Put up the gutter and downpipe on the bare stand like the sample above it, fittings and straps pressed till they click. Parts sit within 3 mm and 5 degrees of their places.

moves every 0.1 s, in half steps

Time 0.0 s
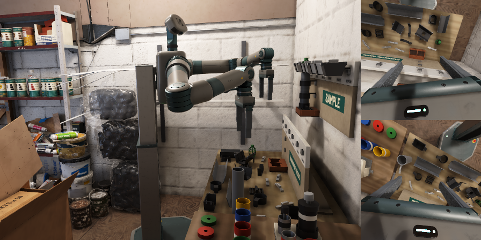C510 R570578567500600500493500600128e498529526 L629552688500600500493500600128e595501765

R498498502 L498498502
B499500497
B498499490
B496497479
B494496469
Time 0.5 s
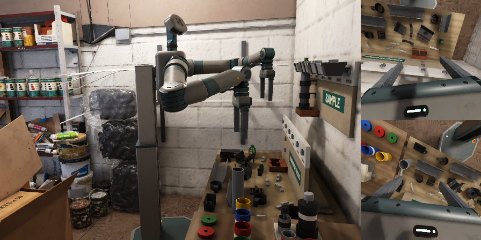C510 R563578563499600500497500600128e492528525 L628553681500600500497500600128e597501761

B491495459
B490493450
B488492442
B487492436
B485492430
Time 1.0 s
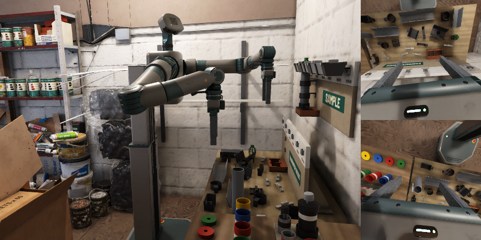C510 R529578543500600500518500598128e454529521 L617552645500600500518500598128e603501732

B484491425
B484491422
B484490420
L498498504 B483490419
B483490421
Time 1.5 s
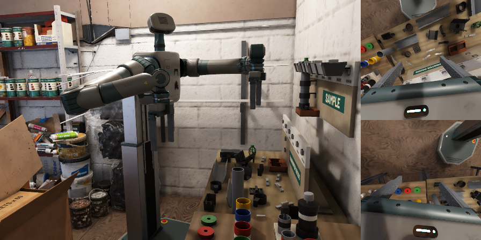C510 R475578529500600501546499589128e398529530 L589553601500600500546500589128e601501688

B484491424
B485492427
B486492432
B487492438
B489493446
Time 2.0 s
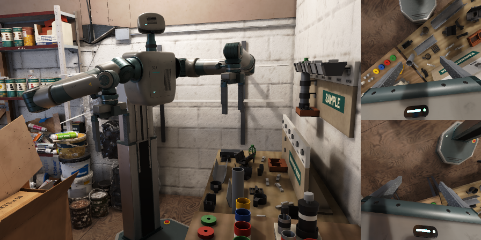C510 R427578530500600500567500574128e351528551 L556552571500600500567500574128e589501651

B491494454
B493495463
R502496504 B494497473
B496498484
hold
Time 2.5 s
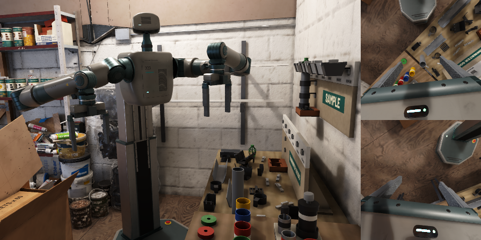C510 R407578534500600500574500567128e331528566 L539552561500600500575500567128e580501635

hold
hold
hold
hold
hold
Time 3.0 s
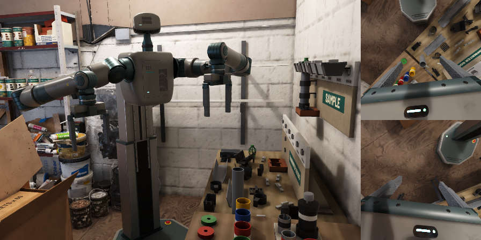C510 R407578534500600500574500567128e331529566 L540553561500600500574500567128e580501634

hold
hold
hold
L498522504500490500500e500502498
L494550506500476500500e504504502
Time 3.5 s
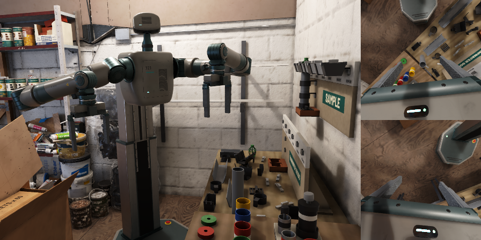C510 R408578534500600500574500567128e331528566 L539555561500600500572500569128e580501635

L490584507500456500500e500526500
L490608507500436500500
L488622507500418500500
L488626507498408500460
L488620507498404500460
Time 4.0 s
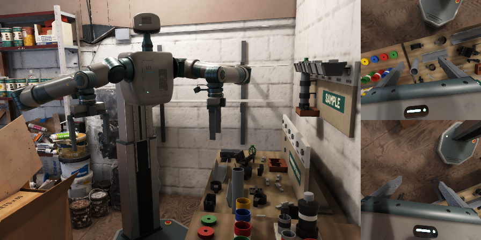C510 R408578534500600500574500567128e331528566 L537580562500600501524499597101e580512635

L488616507498402500460
L490612507498400500474
L488612507498400500500
L490612507500400500500
L490614507500400500500
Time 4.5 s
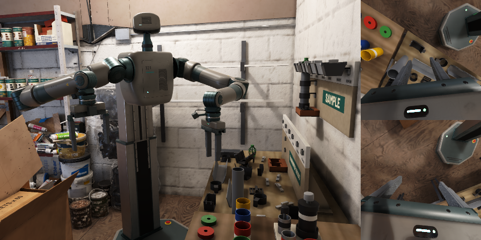C510 R407578534500600500574500567128e331528566 L534606563500600501448499586062e576530637

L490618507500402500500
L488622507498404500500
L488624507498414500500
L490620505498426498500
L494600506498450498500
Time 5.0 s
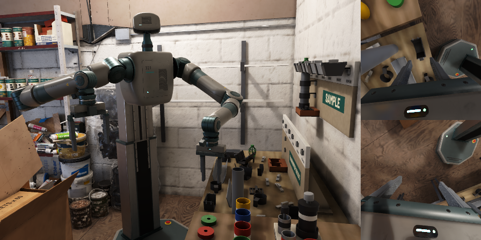C510 R407578534500600500574500567128e331528566 L532634564500600501406500534062e569549639

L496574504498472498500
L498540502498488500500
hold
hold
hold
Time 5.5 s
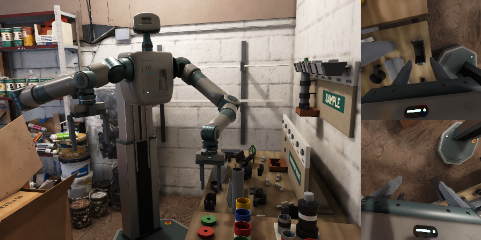C510 R407578534500600500574500567128e331528566 L531642564500600500403500526062e565554640

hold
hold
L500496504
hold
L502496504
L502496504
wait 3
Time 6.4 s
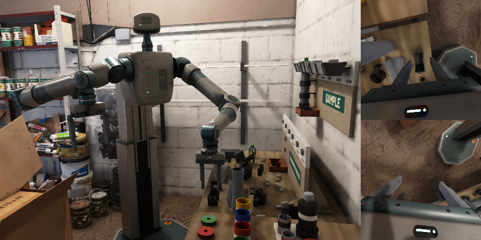C510 R407578534500600500574500567128e331528566 L532641564500600500403500526062e566554640

L507492516
L516484533
L527482552
L531486560
L525502551500498500500
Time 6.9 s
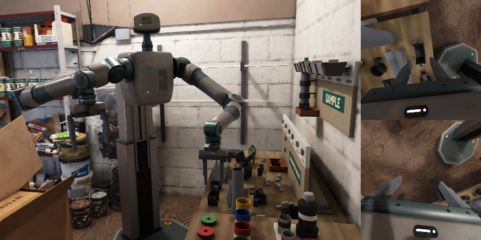C510 R408578534500600500574500567128e331528566 L536639573500600500403500526062e573554646

L514516535
L505518516
hold
hold
L500498504
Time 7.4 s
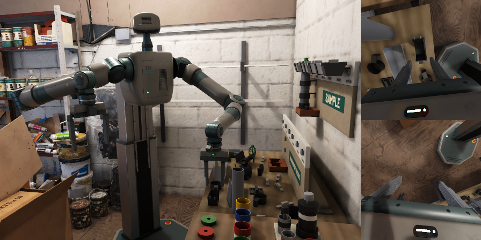C510 R407578534500600501574500567128e331528566 L538641575500600500403500525062e575555650

hold
L500502504
L500522502
L498546500
L498564502
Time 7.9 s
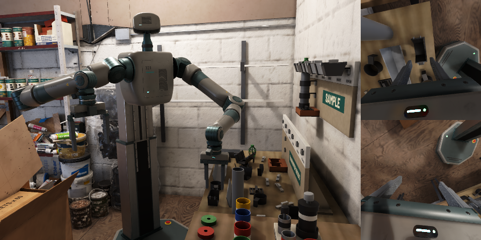C510 R407578534500600500574500567128e331528566 L537645575500600500403500525062e573557650

L498566502500502500500
L500558502
L500546502
L500526502
hold
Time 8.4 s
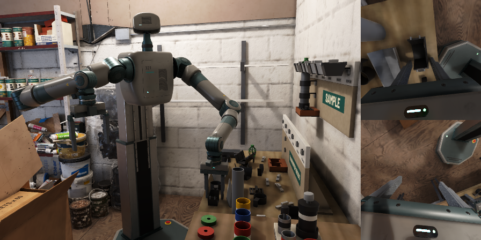C510 R407578534500600500574500567128e331528566 L537658575500600501403500526062e568562649

L500500502
L500498502498500500473
hold
hold
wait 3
L506472508
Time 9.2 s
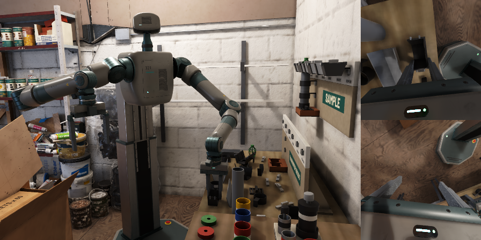C510 R407578534500600500574500567128e331528566 L537658575500600500403500526043e568562650

L511448517500502500500
L528432538500506500500
L541436558502510500500
L552444573502512500500
L554450579502514502500
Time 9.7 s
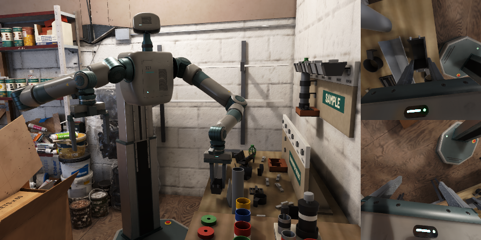C510 R407578534500600500574500567128e331528566 L544646584500600500405501531043e580556658

L559452585500518500500
L565452592500522500500
L573450602500524500500
L578448608502528502500
L580446613502530502500
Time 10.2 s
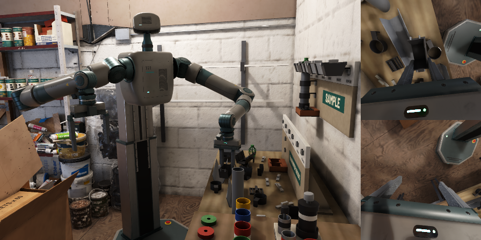C510 R407578534500600501574500567128e331528566 L559635605500600499412501547043e595547679

L580446613502532500500
L580446613502532500500
L580446613502534500500
L582446613500536500500
L582446615500536500500
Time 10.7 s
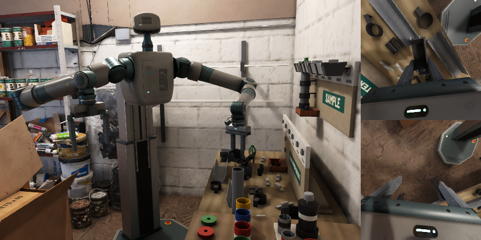C510 R407578534500600500574500567128e331529566 L575624627500600500425500566043e605533707

L582446615500538500500
L580444613502538500500
L580446613502538500500
L580446613502538500500
L580446613500538500500
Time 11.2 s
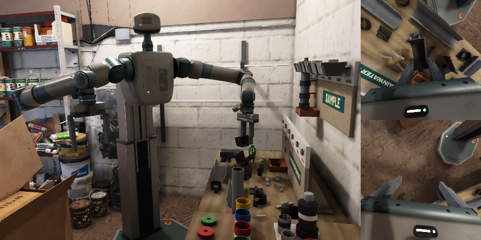C510 R408578534500600500574500567128e331528566 L596611655500600500450500587043e605520736

L580444613500538500500
L580446613500538500500
L580446613502538500500
L580446613502538500500
L580446613502536500500
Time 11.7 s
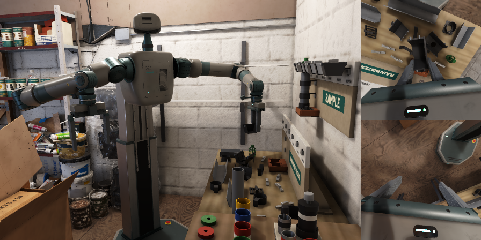C510 R408578534500600500574500567128e331528566 L614599680500600500478500598043e596509760

L580446613500534498500
L580444613500532498500
L580446613500532498500
L582448611502530500500
L588454607502528500500
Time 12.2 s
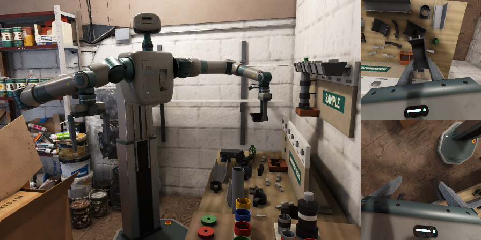C510 R408578534500600500574500567128e331528566 L633587705500600499503501600043e587503775

L594466603502526500500
L605488588500524498500
L606512570500520498500
L592530539500514498500
L567538516502508498500
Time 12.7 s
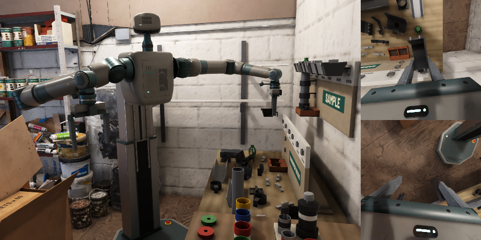C510 R408578534500600500574500567128e331528565 L656585723499600499520501598043e589504773

L536528502
hold
L500500498500502498500
L496498500500502498500
hold
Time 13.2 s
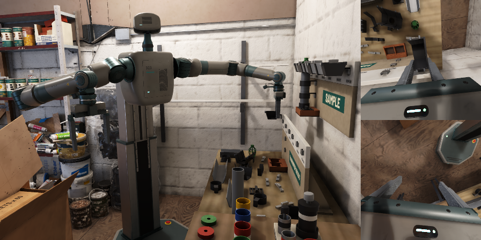C510 R408578534500600500574500567128e331528566 L661589724500600500522500597043e591505770

hold
hold
hold
L496498498
hold
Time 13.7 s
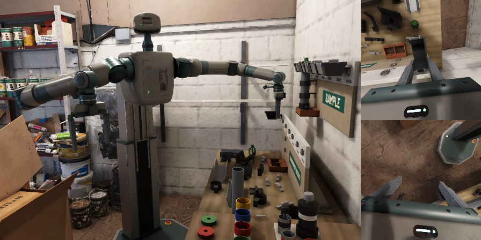C510 R408578534500600500574500567128e331528565 L661589723500600500523500597043e591505770

hold
hold
hold
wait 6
L506496498
L516496497498500498500
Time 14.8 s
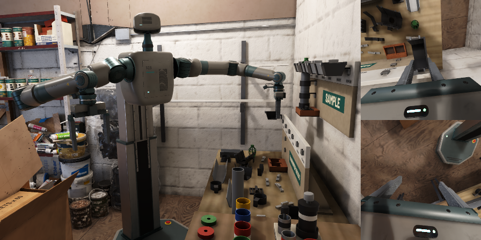C510 R408578534500600500574500567128e331528565 L661589723500600500523500597043e591505770

L516502495
L512508499
L504516500
L500522502
L498526502
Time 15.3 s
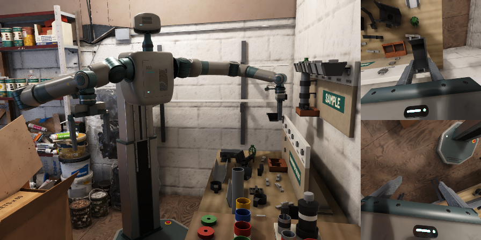C510 R408578534500600500574500567128e331528566 L664593722501600499523500597043e592507768

L498528500
L498532500
L498534500500500498500
L496534502
L496542502498500494500
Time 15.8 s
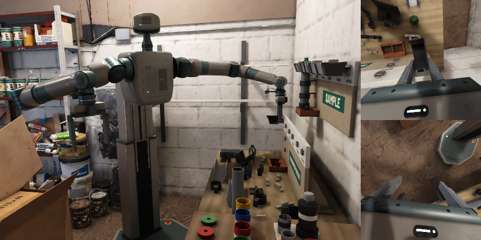C510 R407578534500600500574500567128e331528566 L664597722501600500523500597043e594508766

L496544502
hold
L494544502500500500500
hold
hold
L496520502
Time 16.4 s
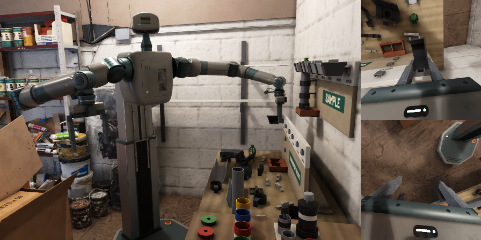C510 R407578534500600500574499567128e331528565 L664597722504600499523500597043e593508766

L496502502500500502513
L496498502
hold
L498492502
L496488502
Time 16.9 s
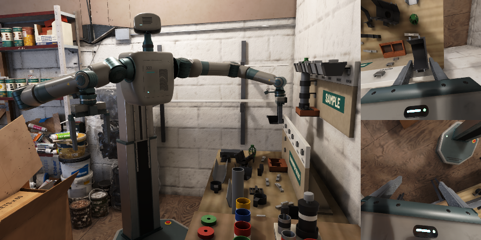C510 R408577534500600500574500567128e331528565 L664597722503600499523500597056e593508767

L496472500
L496452500
L498432502
L490422503
L461426510502488500500
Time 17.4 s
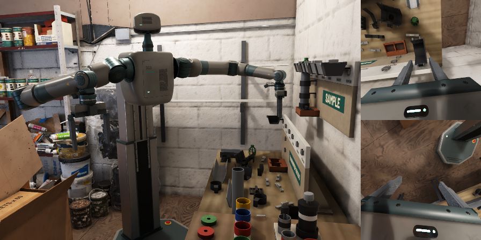C510 R408578534500600500574500567128e331528565 L663585722503600499522500597056e591505769

L429442516506476500500
L405476517508464500500
L397506512508460502521
L400532505508458502500
L410542497510456503500
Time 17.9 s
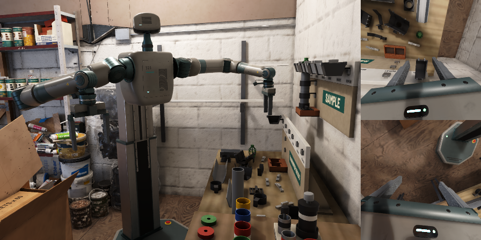C510 R408578534500600500574500567128e331528565 L643583725502600506494494600077e583500780

L412552489510450501500
L409558487512444499500
L399568484514434495500
L391576482516426493500
L387580480519420491500
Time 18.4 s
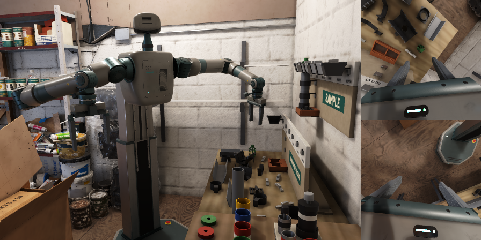C510 R408578534500600500574500567128e331528565 L621598721500598518448485584077e583501780

L389582480519418489500
L389582478519420485500
L389582480519420483500
L389580480519424481500e539552440
L391582480519426481500
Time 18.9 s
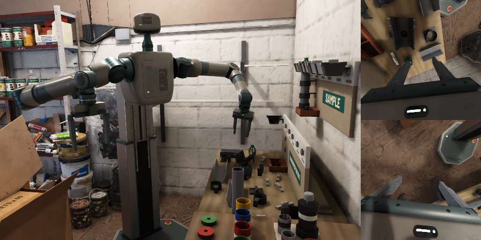C510 R408578534500600500574500567128e331528565 L596617717497595532408485535077e590510770

L395586480519432481500
L399590484517438481500
L408596489515446481500
L420598496513456483500
L446588503509468488500
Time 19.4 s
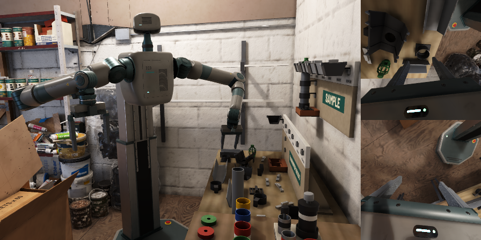C510 R408578534500600500574500567128e331528565 L577636714495591542400497495077e597527754

L470570506504482492500
L488540507
hold
hold
hold
hold
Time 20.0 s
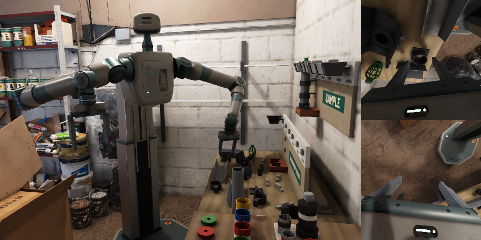C510 R408578534500600500574500567128e331528565 L573646715494590543401500487077e596534750

hold
L502500500
hold
L502500502
L500500502
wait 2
L501516510500498500500
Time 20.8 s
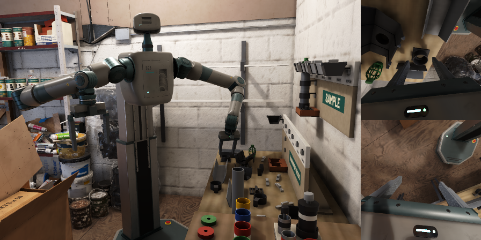C510 R408578534500600500574500567128e331528565 L573646714494590543401500487077e596534750

L501534516
L501544522
L499544522
L499538520
L497532516
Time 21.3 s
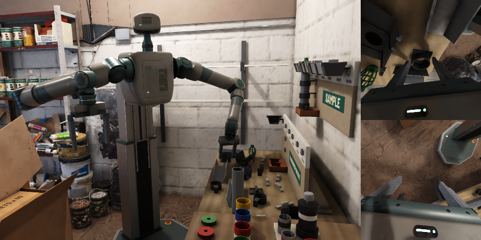C510 R408578534500600500574500567128e331528565 L574655719494590543401500486077e595537750

L497518510
L498508506
hold
L500500502500500500476
hold
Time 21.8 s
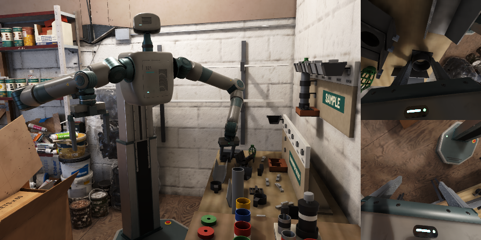C510 R408578534500600500574500567128e331528565 L573657720494590543401500486059e595538750

hold
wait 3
L501474490500502500500
L503446480498508500500e510470503
L511408475494522502500
L521388475490536503500
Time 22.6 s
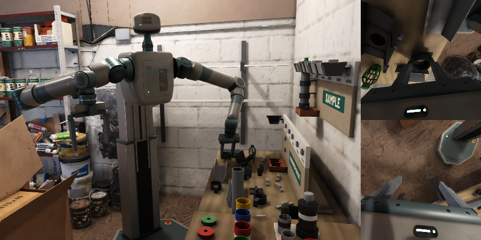C510 R408578534500600500574500567128e331528565 L574649717496591542400500491059e596534751

L544390468488548505500
L568404458488558505500
L595422447488568503500
L613436440488578501500
L628458439490584497500
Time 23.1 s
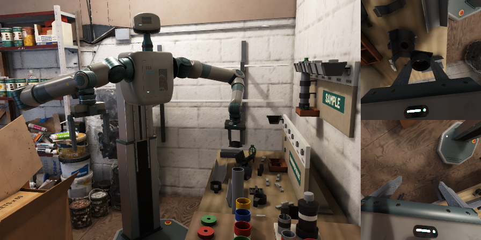C510 R408578534500600500574500567128e331528565 L591628706510595531407498538059e596521757

L637482441494588494500
L643508448498588492500
L641530454501588490500e509504478
L632544459503580488500e511508475
L622552465505572486500
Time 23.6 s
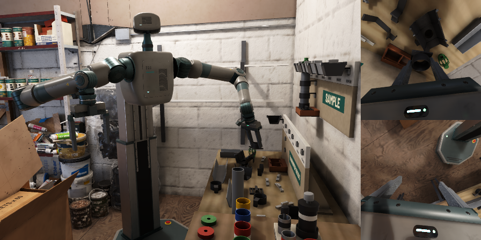C510 R408578534500600500574500567128e331528566 L622630694531594516451502587059e598520755

L616558470505562486500
L612562474507552486500
L593554479505538490500
L571542484502522494500
L540524492502510496500
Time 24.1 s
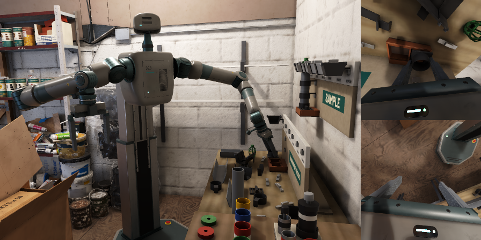C510 R408578534500600500574500567128e331528566 L645642688542590506485500599059e600526747

hold
hold
hold
hold
hold
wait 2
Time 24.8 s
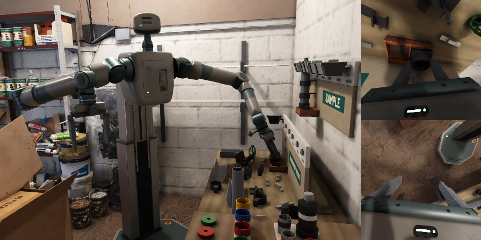C510 R408578534500600500574500567128e331528566 L648644688543590506487500599059e601527745

L496498502
hold
hold
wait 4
L502508498490500495500
L504516494484500491500
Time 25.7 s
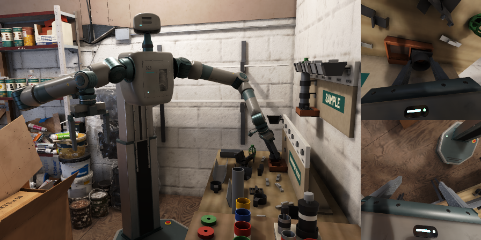C510 R408578534500600500574500567128e331528566 L647644688543590506487500599059e600527745

L502520496486502491500
L500516500492502494500
L496510506
L491504510500500500500
L494502508502500502500
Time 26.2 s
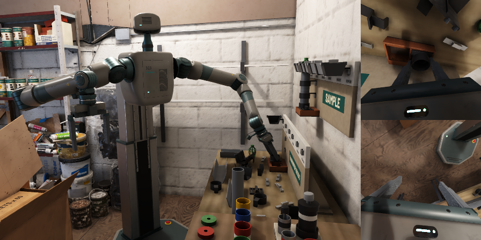C510 R408578534500600500574500567128e331528566 L647648688548588499488508599059e599529747

L496502504506500504500
L498510502510500507500
L500514502512500509500
L498512502510500507500
L498508502
